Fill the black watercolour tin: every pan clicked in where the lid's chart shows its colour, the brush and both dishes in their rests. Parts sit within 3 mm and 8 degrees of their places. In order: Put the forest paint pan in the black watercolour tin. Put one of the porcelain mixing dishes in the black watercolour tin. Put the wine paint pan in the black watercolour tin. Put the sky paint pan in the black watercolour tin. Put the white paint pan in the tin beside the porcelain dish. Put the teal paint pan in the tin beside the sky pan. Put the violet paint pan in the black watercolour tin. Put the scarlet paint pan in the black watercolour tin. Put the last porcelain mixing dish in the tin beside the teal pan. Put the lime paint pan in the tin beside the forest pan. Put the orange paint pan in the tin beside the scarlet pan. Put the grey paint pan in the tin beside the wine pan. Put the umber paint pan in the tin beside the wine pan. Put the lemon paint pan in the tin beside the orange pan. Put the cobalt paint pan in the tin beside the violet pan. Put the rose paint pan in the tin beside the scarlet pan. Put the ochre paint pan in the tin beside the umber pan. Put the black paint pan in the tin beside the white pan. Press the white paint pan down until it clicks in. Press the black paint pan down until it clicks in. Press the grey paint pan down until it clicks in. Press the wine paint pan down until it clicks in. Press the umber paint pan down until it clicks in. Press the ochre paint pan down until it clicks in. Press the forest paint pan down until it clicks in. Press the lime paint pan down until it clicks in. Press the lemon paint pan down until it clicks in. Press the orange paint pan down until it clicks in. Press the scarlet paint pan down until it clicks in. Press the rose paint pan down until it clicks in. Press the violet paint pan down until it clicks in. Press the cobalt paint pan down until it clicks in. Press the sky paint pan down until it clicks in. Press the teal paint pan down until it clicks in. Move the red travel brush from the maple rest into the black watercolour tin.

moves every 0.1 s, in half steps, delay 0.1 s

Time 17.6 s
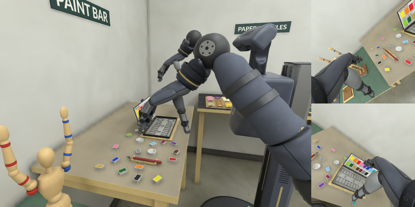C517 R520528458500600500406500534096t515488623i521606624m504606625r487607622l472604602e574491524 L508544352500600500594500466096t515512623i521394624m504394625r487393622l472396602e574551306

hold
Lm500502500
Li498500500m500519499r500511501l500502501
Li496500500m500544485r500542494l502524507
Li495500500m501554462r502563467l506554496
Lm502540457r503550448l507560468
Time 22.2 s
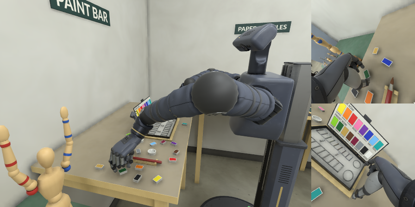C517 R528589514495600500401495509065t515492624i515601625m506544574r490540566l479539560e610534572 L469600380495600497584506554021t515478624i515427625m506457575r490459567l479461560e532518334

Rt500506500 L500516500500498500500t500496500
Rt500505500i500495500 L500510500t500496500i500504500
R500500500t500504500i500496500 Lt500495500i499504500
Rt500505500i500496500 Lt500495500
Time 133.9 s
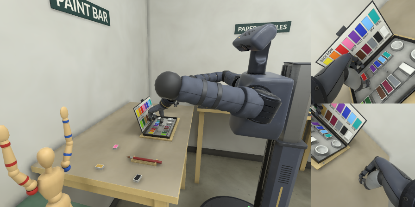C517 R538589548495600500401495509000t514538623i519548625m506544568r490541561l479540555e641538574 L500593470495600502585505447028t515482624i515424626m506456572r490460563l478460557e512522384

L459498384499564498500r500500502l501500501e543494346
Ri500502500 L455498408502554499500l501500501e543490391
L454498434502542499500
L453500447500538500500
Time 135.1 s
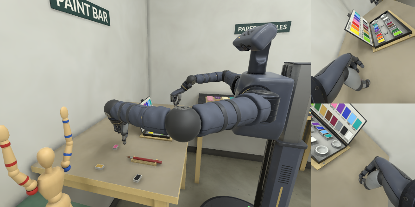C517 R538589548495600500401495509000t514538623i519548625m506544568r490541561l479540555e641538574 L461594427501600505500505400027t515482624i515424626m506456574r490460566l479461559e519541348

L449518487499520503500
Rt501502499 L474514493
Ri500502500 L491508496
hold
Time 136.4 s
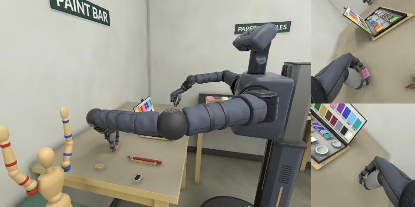C517 R538589548495600500401495509000t514537623i519548625m506544568r490541561l479540555e641538574 L451602424501600505488505401016t515476624i515433626m506456574r490460566l479461559e514547362

L500502500500502500500t501494499i501507498m500500499r500500499l500500499
Rt501503499 Lt501493498i501508498m500500497r500500497l500500497
Lt501491498i501508498
L500500500t500492498m500500497r500500497l501500497
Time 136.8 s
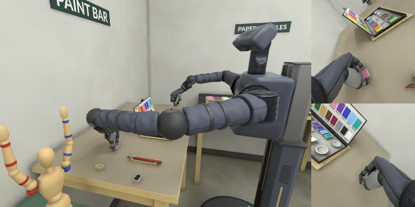C517 R538589548495600500401495509000t514537623i519548625m506544568r490541561l479540555e641538574 L451602424501600505487505401015t515476625i515435625m506456573r490460565l479461558e513547362

L500494500m500500497r500500497
L501486502500498500500m500500497l501499498
L510470505500492500500m500500497r500500497l500499498
L524462509500486500500
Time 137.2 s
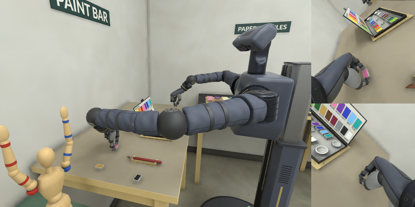C517 R538589548495600500401495509000t514537623i519548625m506544568r490541561l479540555e641538574 L451601424501600505487505401015t515476624i515435625m507456569r490460561l479460555e513547362

L547468515500474500500m500500497r500499498l500499498e523468434
L567480524500462500500
L576488531500456500500
L577494537500454500500t501492499m500499499r500499499e529458452
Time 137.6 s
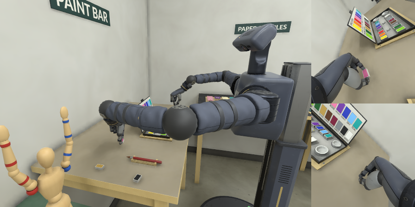C517 R538589548495600500401495509000t514537623i519548625m506544568r490541561l479540555e641538574 L461594427500600505507505400015t515476624i515435625m507456566r490459558l479459552e518541349

L576500540502454499500
L573500542502456499500
L568500545501458497500
L563500545501460497500e492490514
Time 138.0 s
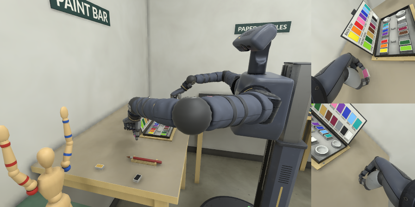C517 R538589548495600500401495509000t514537623i519548625m506544568r490541561l479540555e641538574 L477594436497600504540505408016t515476625i515435625m507455564r490458558l479459552e523532342

L560500552499458498500e481520526
L556500564500450500500e468538551
L553500578501442502500e457538586
L544502593501438502500
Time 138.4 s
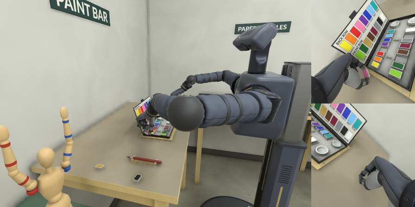C517 R538589548495600500401495509000t514537623i519548625m506544568r490541561l479540555e640538574 L491594448497600503568504427016t515476625i515435625m507455564r490458558l479459552e519534349

L534504604500438500500
L520508593500448500500
L509512572500460500500
L502512541500476500500
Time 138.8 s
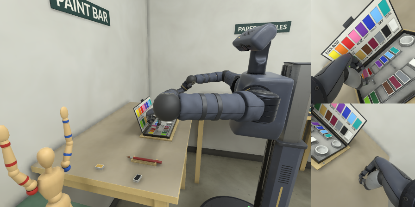C517 R538589549495600500401495509000t514537623i519548625m506544568r490541561l479540555e641538574 L498595469496600502592505462016t515476625i515435625m507455564r490458558l479459552e510538378

L500510514500490500500
L499506503
hold
Ri499502500
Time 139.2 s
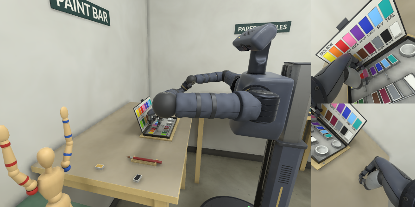C517 R538589548495600500401495509000t514537623i519548625m506544568r490541561l479540555e640538574 L499597474495600501596505473016t515476625i515435625m507455564r490458558l479459552e510540387

hold
L499500498
Ri500502500 Le500490500
hold
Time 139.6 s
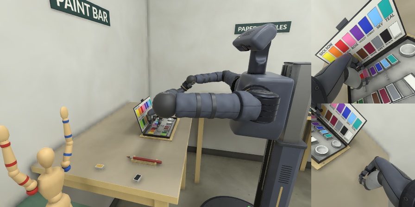C517 R538589548495600500401495509000t514537623i518548625m506544568r490541561l479540555e641538574 L499597474495600501596505473016t515476625i515435625m507455564r490458558l479459552e510540387

hold
L500510500
L500518500500502500500
L500518500
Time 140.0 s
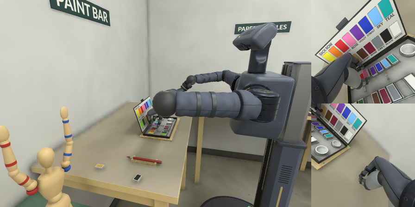C517 R538589548495600500401495509000t514537623i518548625m506544568r490541561l479540555e641538574 L498598474495600501596505473016t515476625i515435625m507455564r490458558l479459552e510539388

L500514500
L500508500
hold
hold
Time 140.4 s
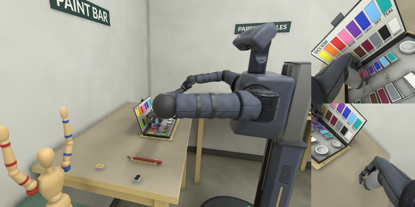C517 R538589548495600500401495509000t514537623i518548625m506544568r490541561l479540555e640538574 L498600475495600502596505472016t515476625i515435625m507455564r490458558l479459552e510541388

Lt501494499i501505499
L499500498t500498500i500502500
Lt500501500i500499500
L500498500t500502500i500498500
Ri500503500 L501488497t500503500i500497500
Ri500503500 L501476490t500504500i500496500
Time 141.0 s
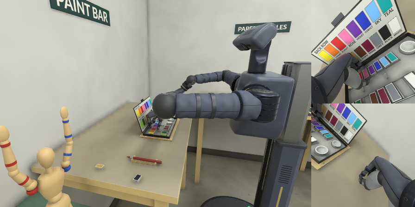C517 R538589548495600500401495509000t514537623i518548625m506544568r490541561l479540555e640538574 L498600474496600501596505472019t515478625i515433626m507455564r490458558l479459552e510541387

L498468466501496502500t500505500i500492500m500501504r500500502l500501503
Ri500502500 L493468439500494500500m500500506l500501504
L482480410500492500500t500502500m500500506r500501506l500501503e508482415
L470494387500490500500m500500505
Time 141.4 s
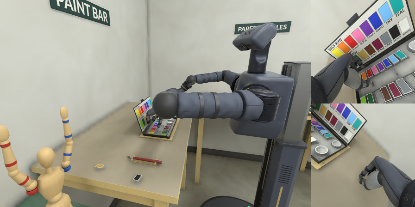C517 R538589548495600500401495509000t514537623i519548625m506544568r490541561l479540555e640538574 L497594465495600501597505475027t515482625i515425626m507456569r490458560l478460555e510538380

L456498379500492500500m499501504r500501505l500500502
L441498382500494500500r500500502e537500381
L432500387499496498500m500500501r500500502e543498391
L425500391l500500502e547502405
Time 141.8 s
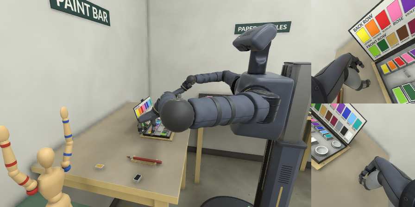C517 R538589548495600500401495509000t514537623i519548625m506544568r490541561l479540555e641538574 L486593438495600502598505481027t515483625i515424626m506457574r490459565l478460557e516537355

L418500395e546506419
L413498398e543502436
L410500401l501501501
L411502402499504503500
